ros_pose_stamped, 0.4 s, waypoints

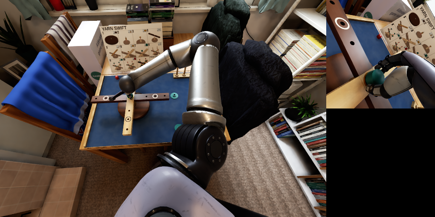R 491 -255 136, 0 0 -100, 88 -47 0, 32, tips 12 15 105, 20 60 105, 4 60 105, -9 36 47. Base. Head -52 59. Camera 93 -55 665, 32 -40 -86, -78 -62 0
pose: {position: {x: 0.4914, y: -0.2553, z: 0.1355}, orientation: {x: -0.858, y: -0.513, z: -0.001, w: 0.002}}
gripper: {position: 0.0322}
thumb: {thumb_x: 0.0122, thumb_y: 0.0154, thumb_z: 0.1048}
index: {index_x: 0.0200, index_y: 0.0603, index_z: 0.1054}
middle: {middle_x: 0.0045, middle_y: 0.0600, middle_z: 0.1055}
ring: {ring_x: -0.0090, ring_y: 0.0358, ring_z: 0.0471}
base: {forward: 0.0000, left: 0.0000, turn_left: 0.000}
head: {pan: -0.901, tilt: 1.033}

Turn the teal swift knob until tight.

pose: {position: {x: 0.4902, y: -0.2557, z: 0.1359}, orientation: {x: -0.658, y: -0.753, z: 0.001, w: -0.001}}
gripper: {position: 0.0413}
thumb: {thumb_x: 0.0122, thumb_y: 0.0114, thumb_z: 0.1048}
index: {index_x: 0.0201, index_y: 0.0662, index_z: 0.1054}
middle: {middle_x: 0.0055, middle_y: 0.0660, middle_z: 0.1054}
ring: {ring_x: -0.0080, ring_y: 0.0338, ring_z: 0.0548}
base: {forward: -0.0001, left: 0.0000, turn_left: 0.000}
head: {pan: -0.902, tilt: 1.031}
